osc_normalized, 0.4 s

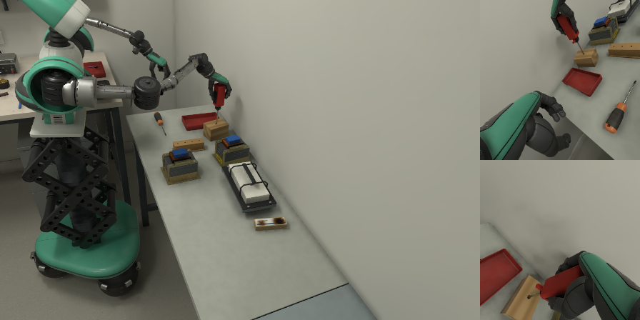R 658 45 217, 4 -7 -100, 95 32 2, 36, tips 15 20 124, 21 71 126, 4 72 125, -13 72 120, -27 68 109. L 411 319 192, 0 0 -100, -96 30 0, 30, tips 15 -24 124, 24 -69 125, 6 -69 125, -10 -41 66, -21 -39 60. Base. Camera 282 -1471 1005, 26 76 -59, 96 -26 8

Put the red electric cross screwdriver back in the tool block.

[-0.005, -0.002, -0.068, 0.005, 0.004, 0.001, 0.56, 0.000, 0.000, 0.000, 0.000, 0.000, 0.000, 0.000, 0.000, 0.000, 0.000, 0.000, 0.000, 0.000, 0.000, 0.000, 0.000, 0.000, 0.000, 0.000, 0.000, 0.000, 0.38, 0.000, 0.000, 0.000, 0.000, 0.000, 0.000, 0.000, 0.000, 0.000, 0.000, 0.000, 0.000, 0.000, 0.000, 0.000, 0.000, 0.000, 0.000]
